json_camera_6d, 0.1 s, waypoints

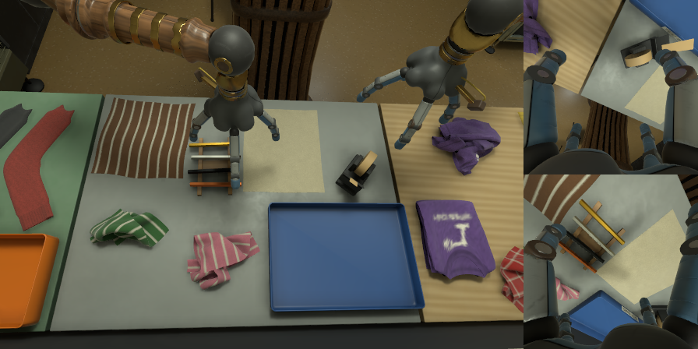R -71 -102 748, -6 41 91, 100 -2 8, 195, tips 0 -110 179, 146 0 158, 0 109 179, -146 0 158. L 368 -174 725, -8 37 93, -25 89 -38, 195, tips 0 110 179, 110 0 179, 0 -110 179, -110 0 179. Base. Camera 800, 7 -37 -93
{"right": {"position": [-0.071, -0.102, 0.748], "rotation": [-0.047, -0.913, 0.405, 0.997, -0.017, 0.077], "gripper": 0.195, "thumb": [0.000, -0.110, 0.179], "index": [0.146, 0.000, 0.158], "middle": [0.000, 0.109, 0.179], "ring": [-0.146, 0.000, 0.158]}, "left": {"position": [0.368, -0.174, 0.725], "rotation": [0.964, 0.263, -0.027, -0.253, 0.891, -0.378], "gripper": 0.195, "thumb": [0.000, 0.110, 0.179], "index": [0.110, 0.000, 0.179], "middle": [0.000, -0.110, 0.179], "ring": [-0.110, 0.000, 0.179]}, "base": [0.000, 0.000, 0.000]}

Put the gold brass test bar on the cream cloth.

{"right": {"position": [-0.125, -0.113, 0.802], "rotation": [-0.006, -0.928, 0.372, 0.998, 0.020, 0.066], "gripper": 0.195, "thumb": [0.000, -0.110, 0.179], "index": [0.146, 0.000, 0.157], "middle": [0.000, 0.109, 0.179], "ring": [-0.146, 0.000, 0.157]}, "left": {"position": [0.369, -0.174, 0.725], "rotation": [0.968, 0.250, -0.024, -0.240, 0.892, -0.382], "gripper": 0.195, "thumb": [0.000, 0.110, 0.179], "index": [0.110, 0.000, 0.179], "middle": [0.000, -0.110, 0.179], "ring": [-0.110, 0.000, 0.179]}, "base": [0.000, -0.001, 0.000]}
